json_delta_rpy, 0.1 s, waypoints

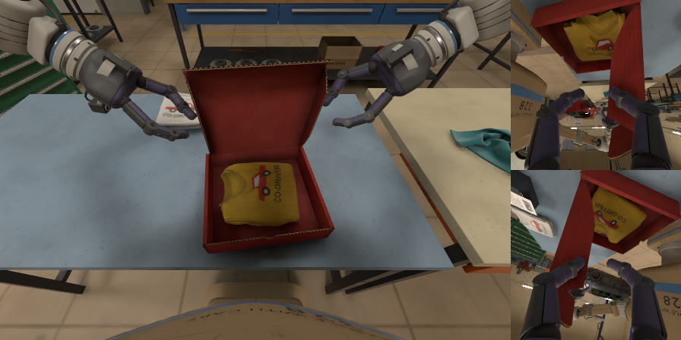R 434 -157 253, -4 72 -69, -92 -30 -26, 34, tips 0 -26 146, 0 25 146. L 391 130 257, -3 -74 -68, 100 -4 0, 36, tips 0 28 147, 0 -25 146. Base. Head 0 52. Camera 104 0 485, 61 0 -79, 0 -100 0

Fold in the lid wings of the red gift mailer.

{"right": {"position": {"x": -16.9, "y": -1.6, "z": -7.9}, "rotation": {"roll": -0.1, "pitch": -0.1, "yaw": 0.2}, "thumb": {"thumb_x": 0.0, "thumb_y": -0.6, "thumb_z": 0.7}, "index": {"index_x": 0.0, "index_y": 0.1, "index_z": -0.1}}, "left": {"position": {"x": -16.8, "y": -3.4, "z": -7.7}, "rotation": {"roll": 0.1, "pitch": -0.1, "yaw": -0.1}, "thumb": {"thumb_x": 0.0, "thumb_y": 0.3, "thumb_z": -0.2}, "index": {"index_x": 0.0, "index_y": 0.7, "index_z": 0.1}}, "base": {"forward": 0.0, "left": -0.3, "turn_left": 0.0}, "head": {"pan": -0.3, "tilt": -0.6}}
